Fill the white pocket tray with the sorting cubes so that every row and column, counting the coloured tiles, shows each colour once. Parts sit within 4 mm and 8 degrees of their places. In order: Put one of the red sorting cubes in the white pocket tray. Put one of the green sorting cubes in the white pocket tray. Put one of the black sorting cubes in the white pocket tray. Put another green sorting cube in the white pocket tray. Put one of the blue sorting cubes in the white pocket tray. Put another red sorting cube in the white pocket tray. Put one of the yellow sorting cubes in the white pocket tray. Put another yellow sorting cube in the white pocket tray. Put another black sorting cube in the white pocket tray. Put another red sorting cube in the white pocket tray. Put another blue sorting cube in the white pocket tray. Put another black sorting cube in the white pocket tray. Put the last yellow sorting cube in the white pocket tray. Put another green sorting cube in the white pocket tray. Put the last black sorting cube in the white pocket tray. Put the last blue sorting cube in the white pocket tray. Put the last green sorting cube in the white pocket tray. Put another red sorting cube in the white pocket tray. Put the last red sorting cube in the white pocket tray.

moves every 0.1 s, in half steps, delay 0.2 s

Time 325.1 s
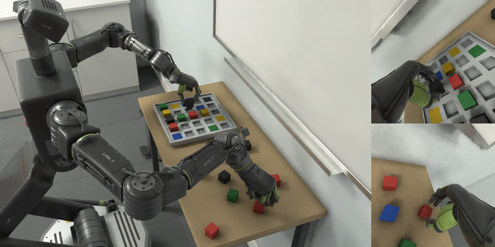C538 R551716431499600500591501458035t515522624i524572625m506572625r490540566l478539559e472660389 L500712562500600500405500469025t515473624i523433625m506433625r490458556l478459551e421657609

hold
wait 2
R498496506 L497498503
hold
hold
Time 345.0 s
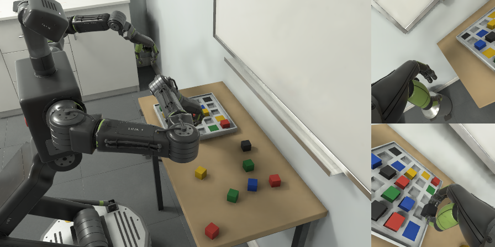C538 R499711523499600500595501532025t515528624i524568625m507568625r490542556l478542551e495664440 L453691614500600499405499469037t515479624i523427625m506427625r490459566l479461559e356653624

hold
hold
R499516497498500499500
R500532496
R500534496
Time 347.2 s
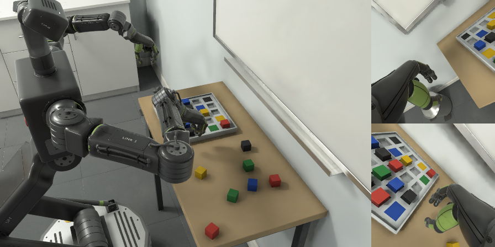C538 R502711501500600499586500551036t515522624i524572625m507572625r490540562l478539555e486661408 L453691614500600499405500469037t515479624i523427625m506427625r490459566l479461559e356652624

R513504404502468501500r500500502l500500502
R514506413500470500500l500500502
R513510425500472500500
R510514444500476500500
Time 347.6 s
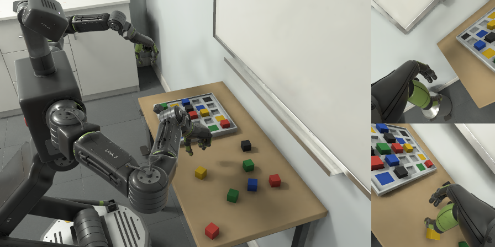C538 R506712481500600500572500569037t515521624i524573625m507572625r490540565l479539558e469658387 L453691614500600499405500469037t515479624i523427625m506427625r490459566l479461559e356652624

R508516460500482500500l500500501
R504510480
R500502494
hold
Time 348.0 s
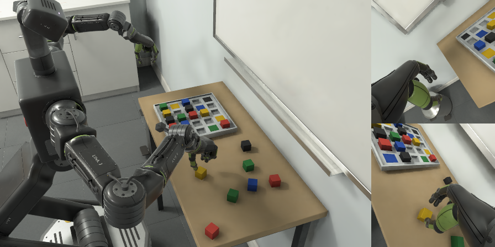C538 R508715470500600500561500580037t515521624i524573625m507572625r490540566l479539559e462657381 L453690614500600499405500469037t515479624i523427625m506427625r490459566l479461559e356652624

hold
R500508500497500501500t500497500i500502500m500503500
R497518501
R498526499t500498500
R500528500
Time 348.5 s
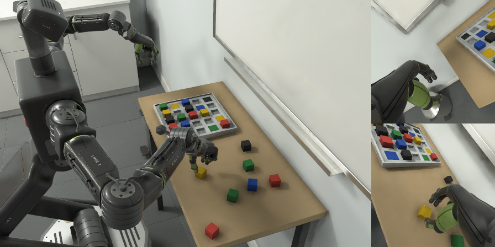C538 R508716469499600499560501580039t515520624i524574625m507574625r490540566l479539560e463658381 L453690614500600499405500469037t515479624i523427625m506427625r490459566l479461559e356652624

R500518500
hold
hold
hold
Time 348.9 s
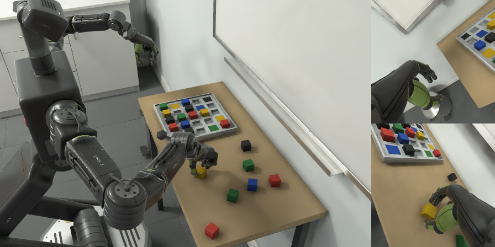C538 R508721470499600499560501580041t515519624i524575625m507575625r490540566l479539560e463659382 L453691614500600499405500469037t515479624i523427625m506427625r490459566l479461559e356652624

R500500500t500511500i500489500m500489500
hold
Rt500502500i499500500m500499500
Rt501508498i499499499m500499499r500500499l500500499
Rt502516495i499495498m499495497r500500497l501500497
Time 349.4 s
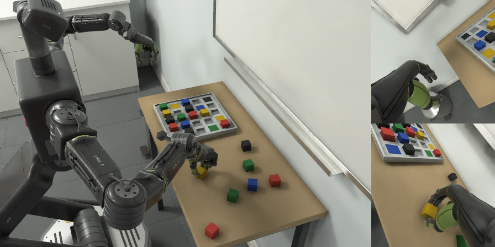C538 R508721470499600499560501580027t515525625i524567626m507567626r490540566l479539560e463659382 L453691614500600499405500469037t515479624i523427625m506427625r490459566l479461559e356652624

Rt502521494i499489498m499490497
Rm499490497r500500497l501501497
R500496500m500490497r500500497l501500497
R500478506500502500500l500500498
